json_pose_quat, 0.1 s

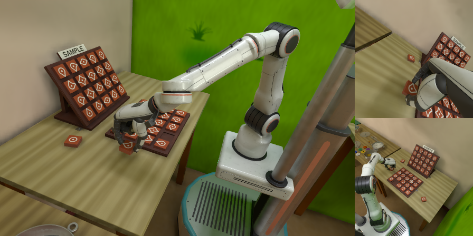R 517 368 64, 5 -1 -100, 99 -12 5, 25, tips 21 34 176, 22 99 178, 9 62 96, -14 58 85, -30 57 77. Base. Camera 229 924 602, 19 -82 -55, -94 -31 14
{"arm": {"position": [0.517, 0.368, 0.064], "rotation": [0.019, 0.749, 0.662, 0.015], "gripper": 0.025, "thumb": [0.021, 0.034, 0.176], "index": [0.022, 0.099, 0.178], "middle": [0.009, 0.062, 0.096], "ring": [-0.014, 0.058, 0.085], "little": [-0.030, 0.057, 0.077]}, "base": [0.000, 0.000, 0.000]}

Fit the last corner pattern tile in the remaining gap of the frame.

{"arm": {"position": [0.495, 0.331, 0.081], "rotation": [0.025, 0.745, 0.666, 0.010], "gripper": 0.011, "thumb": [0.022, 0.045, 0.174], "index": [0.023, 0.086, 0.176], "middle": [0.009, 0.062, 0.092], "ring": [-0.014, 0.058, 0.082], "little": [-0.030, 0.058, 0.074]}}
